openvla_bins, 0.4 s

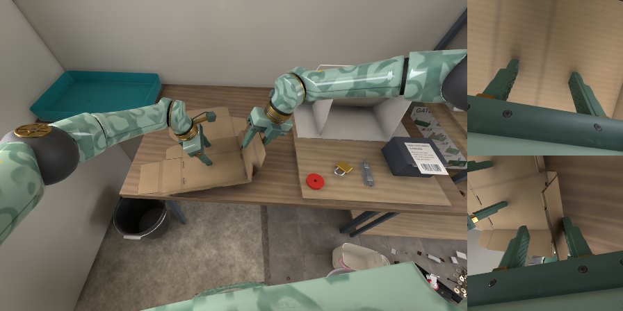R 62 -35 615, -38 59 71, 91 10 40, 46. L -91 -8 704, 37 50 78, 13 81 -58, 70. Base. Head -9 54. Camera 585, 0 -58 -81

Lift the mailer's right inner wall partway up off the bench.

87 130 120 131 137 121 107 128 128 128 128 128 128 164 128 128 128 128 128
